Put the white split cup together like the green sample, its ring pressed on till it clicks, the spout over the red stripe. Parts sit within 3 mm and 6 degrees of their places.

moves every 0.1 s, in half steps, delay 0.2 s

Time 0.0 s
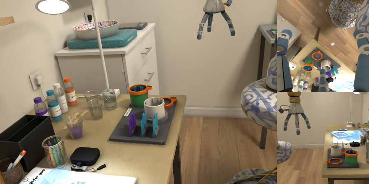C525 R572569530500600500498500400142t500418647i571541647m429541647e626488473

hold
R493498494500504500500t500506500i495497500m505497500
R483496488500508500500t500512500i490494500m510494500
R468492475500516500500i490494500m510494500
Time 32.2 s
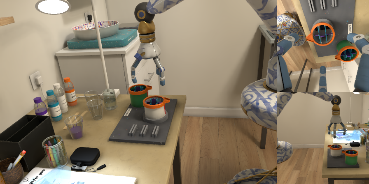C525 R498596482501600500445500583118t500432647i559534646m442533646e570508457

hold
hold
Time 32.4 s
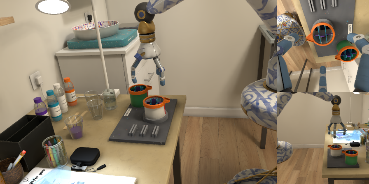C525 R498596482501600500445500583118t500432647i559534646m442533646e570508457

hold
hold
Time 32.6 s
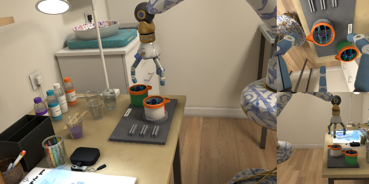C525 R498596482501600500445500583118t500432647i559534646m442533646e570508457

done
